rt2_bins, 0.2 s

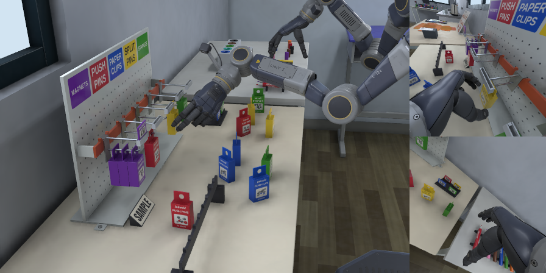R 462 -324 982, 0 0 -100, 100 0 0, 96, tips 15 -12 123, 21 106 124, 4 106 125, -13 107 122, -28 104 102. L 721 187 918, 69 1 -72, 2 -100 0, 59, tips 14 -9 125, 24 -83 125, 7 -84 126, -10 -40 65, -21 -39 59. Base. Camera 385 1330 1388, 21 -89 -40, -98 -22 -3

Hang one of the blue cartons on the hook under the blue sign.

0 128 128 128 128 128 128 0 128 128 128 128 128 128 128 128 128 128 128 128 128 128 128 95 126 133 129 127 132 99 128 128 128 128 128 128 128 128 128 128 128 128 128 128 128 128 128 128
